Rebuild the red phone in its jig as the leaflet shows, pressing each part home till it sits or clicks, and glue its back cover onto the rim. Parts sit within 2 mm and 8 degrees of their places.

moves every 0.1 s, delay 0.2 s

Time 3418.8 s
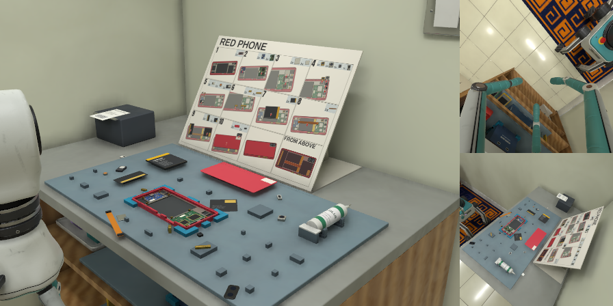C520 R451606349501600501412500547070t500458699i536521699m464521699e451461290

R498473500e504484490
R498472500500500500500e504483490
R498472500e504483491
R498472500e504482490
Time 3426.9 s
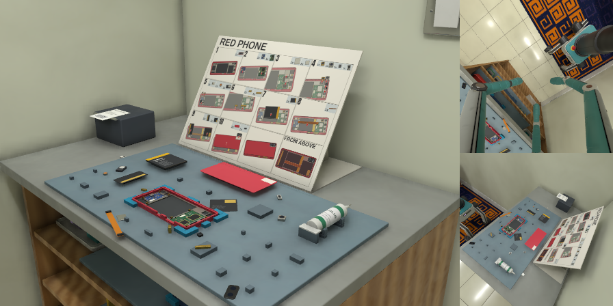C520 R428558354498600501405498533070t500458699i536521699m464521699e462463273

hold
hold
hold
hold
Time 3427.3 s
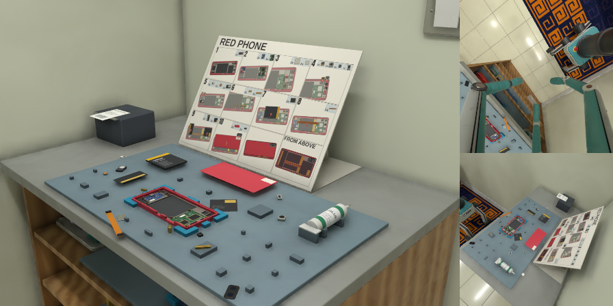C520 R429557354500600500405500531070t500458699i536521699m464521699e462461274

hold
R497501500
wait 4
B504501500
B512501500
B522502500
B532503499
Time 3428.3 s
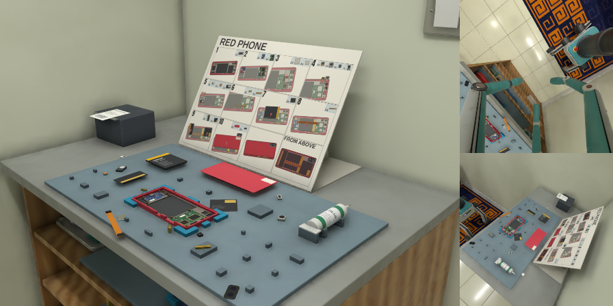C520 R428557354500600501405500531070t500458699i536521699m464521699e463462275

B542504500
B550504500
B557505501
B563506501
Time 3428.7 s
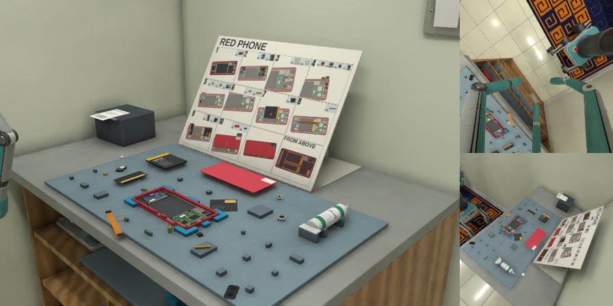C520 R434557364500600501405500531070t500458699i536521699m464521699e469462284

B569506500
R500500495 B572506499
B573506499
B573507499
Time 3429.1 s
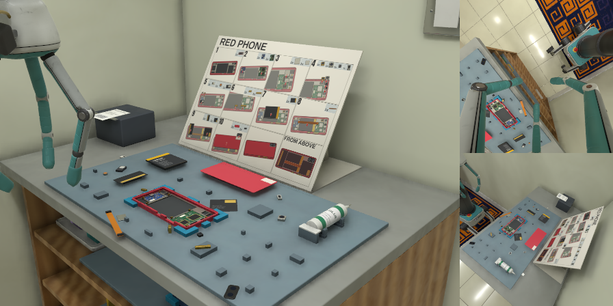C520 R448557385500600500405500531070t500458699i536521699m464521699e483461302

B572507500
B569507500
B565506500
B560506499
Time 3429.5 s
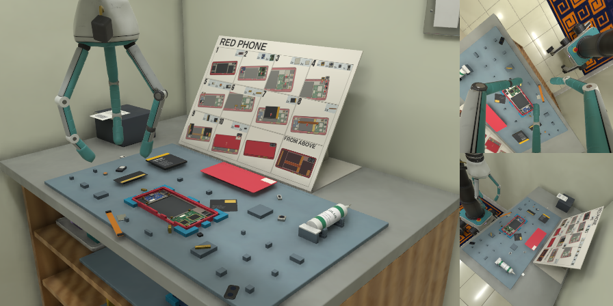C520 R465557410500600500405500532070t500458699i536521699m464521699e499461327

B553505499
B545504500
B537503500
B528502500
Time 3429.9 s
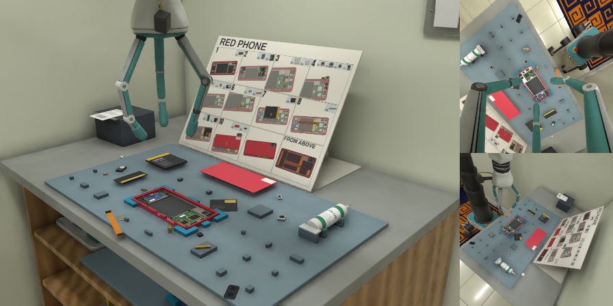C520 R479557431500600500405500532070t500458699i536521699m464521699e512461347

B518502500
hold
hold
hold
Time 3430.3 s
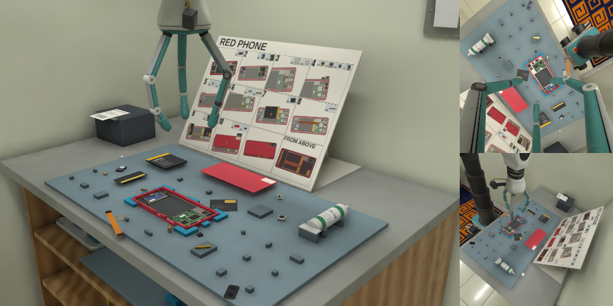C520 R485557442500600500405500532070t500458699i536521699m464521699e519461358

hold
hold
hold
hold
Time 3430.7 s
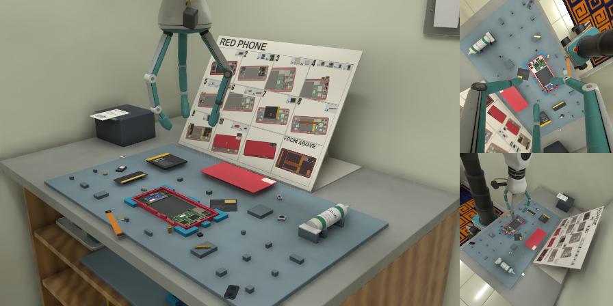C520 R485557442500600500405500532070t500458699i536521699m464521699e519461360

hold
hold
Rt500497501i503501501m498501501
Rt500484503i513507503m488507503
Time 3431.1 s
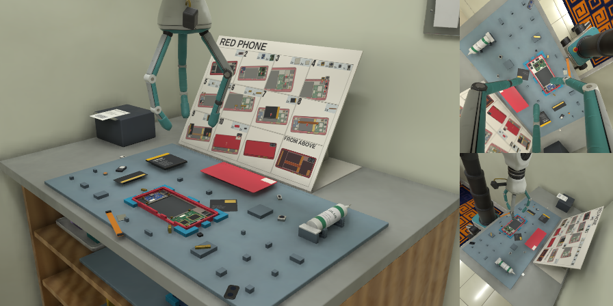C520 R485557442500600500405500532070t500458699i536521699m464521699e519461359

Rt500465503i524514503m473516503
Rt500460500i538522500m468518500
Rt500466497i528516498m469518497
Rm481511497
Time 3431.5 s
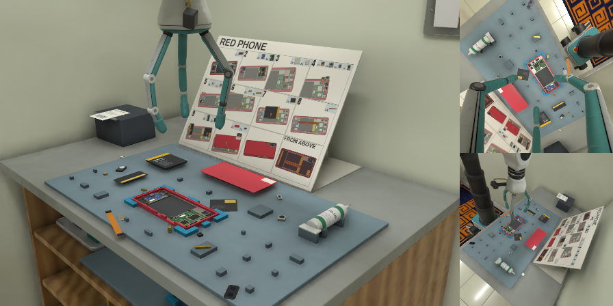C520 R485557442500600500405500532106t500438703i550529702m449529703e519461359

Rt500492498i509505498m489506498
hold
Rt500499500
R496503499500498500500t500506500i494496500m506497500
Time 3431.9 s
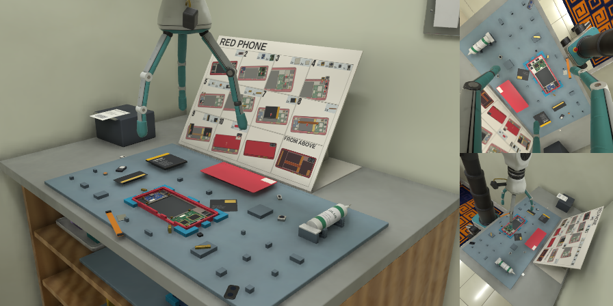C520 R485557442500600500405500532175t500405700i579546700m418547700e519461359

R491508499500495500500t500512500i489494500m511494500
R481517497500489500500t500512500i490495500m510494500
R471527495500481500500t500512500i491495500m510494500
R461536493500475500500t500512500i490494500m510494500
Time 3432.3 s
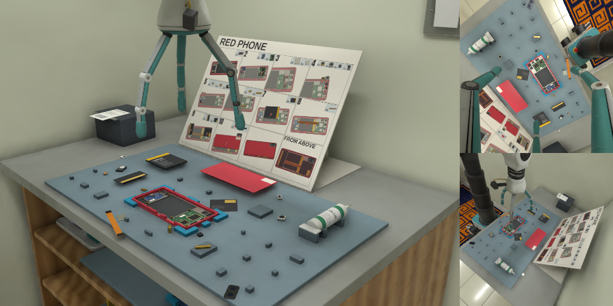C520 R485558442500600500405500530164t500411700i576544700m424544700e519462359

R456542492500471500500t500512500i490494500m510494500
R453545492500470499500t500512500i490495500m510494500
R453546492500469500500t500512500i490494500m510494500e492526526
R453546492500469500500t500512500i490494500m510494500e491526527
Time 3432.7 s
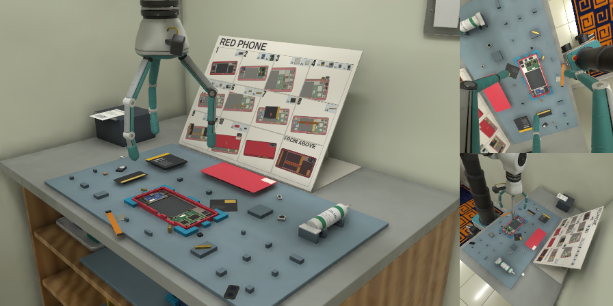C520 R474568440500600500400500506133t500428699i563536700m437536700e518468364

R455544492500470500500t500512500i490494500m510494500e490525526
R459541492500473500500t500512500i490494500m510494500
R467536494501478500500t500512500i490494500m510494500
R477530496501485500500t500512494i490494500m510494499
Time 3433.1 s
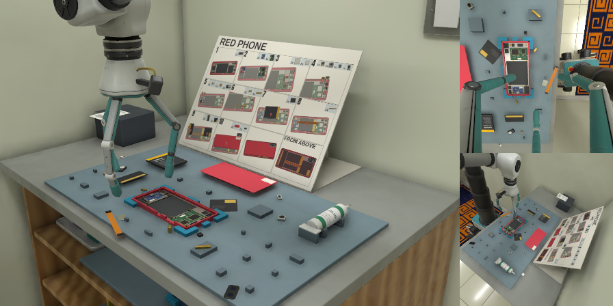C520 R459583437500600500404500470102t500444700i550529700m450529700e515477374

R486523497t500512483i490494490m511494489
R493514498500497500500t500512472i490494480m510494479
R497508499500499500500t500511476i490494470m510494471
Rt500511487i491495479m508495480
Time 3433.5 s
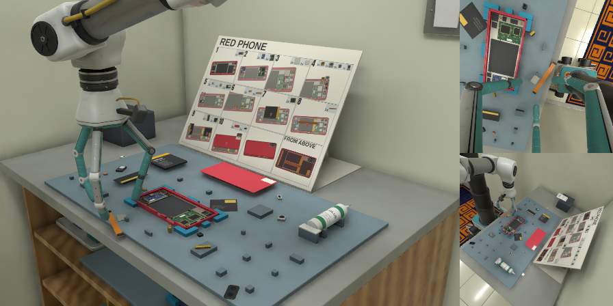C520 R451594436500600500413500451068t500462691i536521697m465520696e512484379

Rt500509496i491495489m508496490
Rt500501498i498499497m501500497
Rt500502498i496498498m504498498
Rt500500501i500500501m500500501
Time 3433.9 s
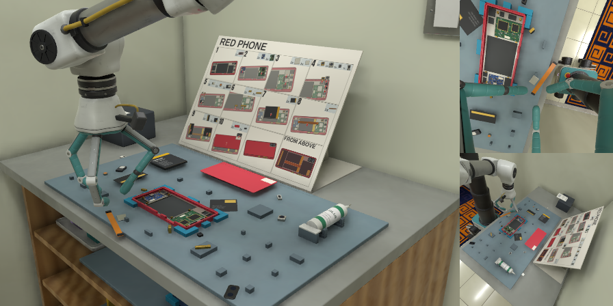C520 R450596435500600500413500451037t500477668i523513668m477513668e511485380

Rt500503500i497498500m503498500
hold
Rt500501500i499499500m501499500
Rt500501500i498499500m502499500
Rt500502500
Rt500499501i500500501m500500501
Rt500499501
hold
